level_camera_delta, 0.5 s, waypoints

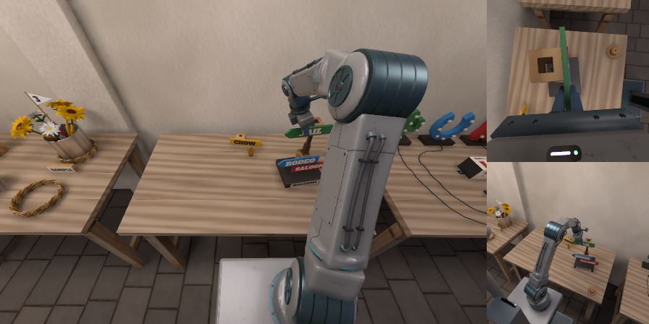R 249 493 599, 38 92 8, 18 1 -98, 8. Base. Camera 804, 0 75 66, 100 0 0

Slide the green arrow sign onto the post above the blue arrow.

R499570500500500500492 B500500500
